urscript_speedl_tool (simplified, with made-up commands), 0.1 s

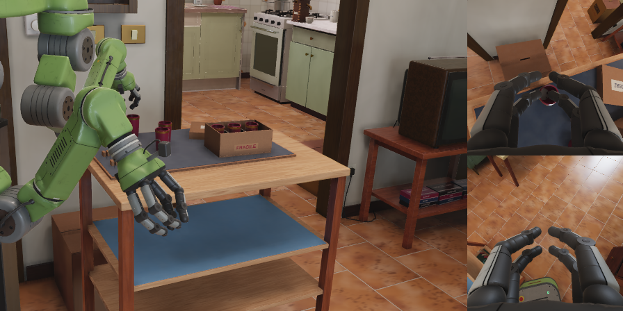R -87 475 968, 58 78 -25, -42 2 -91, 10, tips 18 -13 147, 18 13 146, -18 13 146, -18 -13 146. L -337 493 1912, 9 79 61, 97 -21 13, 10, tips 18 13 146, 18 -13 146, -18 -13 146, -18 13 146. Base. Camera 618, 2 33 94, 100 -6 0

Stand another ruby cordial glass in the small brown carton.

right: speedl(in_tool([0.000, 0.000, 0.000, 0.00, 0.00, 0.00]), a=5)
right: rq_move(235)
right: set_thumb([0.000, 0.000, 0.000])
right: set_index([0.000, 0.000, 0.000])
right: set_middle([0.000, 0.000, 0.000])
right: set_ring([0.000, 0.000, 0.000])
left: speedl(in_tool([-0.013, -0.015, 0.025, 0.02, 0.00, -0.04]), a=5)
left: rq_move(233)
left: set_thumb([0.000, 0.000, 0.000])
left: set_index([0.000, 0.000, 0.000])
left: set_middle([0.000, 0.000, 0.000])
left: set_ring([0.000, 0.000, 0.000])
set_base([0.000, 0.000, 0.00])
